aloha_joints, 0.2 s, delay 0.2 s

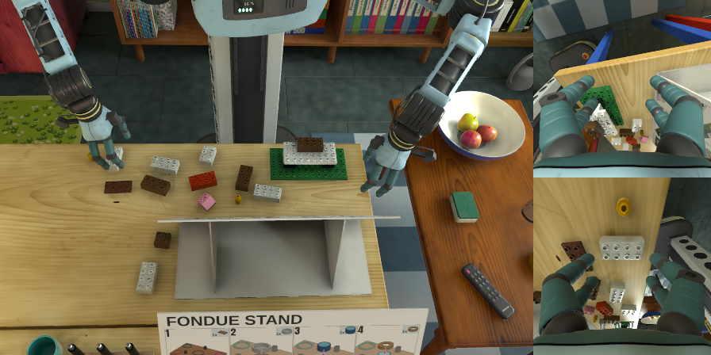R joints 74 117 -104 132 88 -59 -155, 250 -395 51, 5 20 -98, -97 24 0, 72, tips 19 -44 131, 19 44 131, -19 44 131, -19 -44 131. L joints 81 50 -93 98 -87 76 23, 467 181 81, -8 -19 -98, 92 -40 0, 72, tips 19 44 131, 19 -44 131, -19 -44 131, -19 43 131. Torso joints 656. Base. Camera 1024 -238 1001, -54 16 -83, 23 97 4
[1.406, 0.880, -1.625, 1.713, -1.511, 1.318, 0.400, 0.64, 0.019, 0.044, 0.131, 0.019, -0.044, 0.131, -0.019, -0.044, 0.131, -0.019, 0.043, 0.131, 1.287, 2.045, -1.813, 2.305, 1.531, -1.022, -2.697, 0.64, 0.019, -0.044, 0.131, 0.019, 0.044, 0.131, -0.019, 0.044, 0.131, -0.019, -0.044, 0.131, 0.656, 0.000, 0.000, 0.000]

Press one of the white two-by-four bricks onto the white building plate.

[1.406, 0.879, -1.625, 1.712, -1.511, 1.318, 0.400, 0.65, 0.019, 0.044, 0.131, 0.019, -0.044, 0.131, -0.019, -0.044, 0.131, -0.019, 0.044, 0.131, 1.273, 2.016, -1.842, 2.290, 1.504, -0.983, -2.672, 0.64, 0.019, -0.044, 0.132, 0.019, 0.044, 0.131, -0.019, 0.044, 0.131, -0.019, -0.044, 0.131, 0.656, 0.000, 0.000, 0.000]
